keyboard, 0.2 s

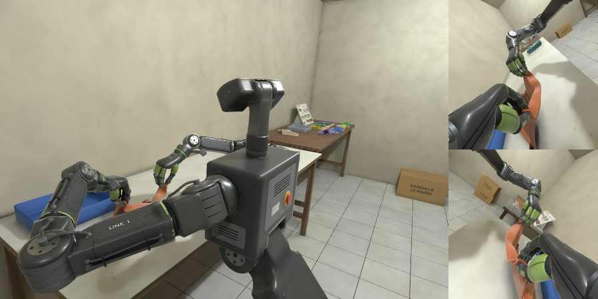R -226 453 1046, -21 95 -22, -62 -30 -72, 1, tips 15 42 123, 21 58 125, 5 57 125, -13 52 122, -28 54 109. L -331 449 864, 8 95 29, -32 30 -90, 0, tips 17 -43 122, 21 -58 124, 4 -57 124, -13 -54 122, -27 -56 110. Base. Camera 1438, 1 27 96, 100 -5 0

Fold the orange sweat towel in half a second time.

R> a2 r27 w3 k2 e2 j2 x1 L> a4 r25 w2 i2 q1 l1
